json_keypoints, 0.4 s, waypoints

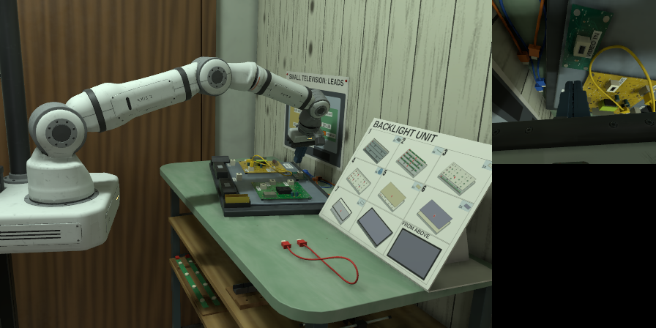R 736 370 80, -9 46 -89, -96 -28 -5, 0. Base. Camera 330 -1092 426, 15 96 -24, 99 -15 2
{"arm": {"points": [747.1, 315.7, 186.5, 746.0, 373.2, 80.7, 726.8, 367.7, 79.8]}, "base": [0.0, 0.0, 0.000]}

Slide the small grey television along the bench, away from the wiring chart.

{"arm": {"points": [734.1, 354.2, 200.4, 756.3, 389.1, 87.3, 741.7, 376.3, 82.2]}}
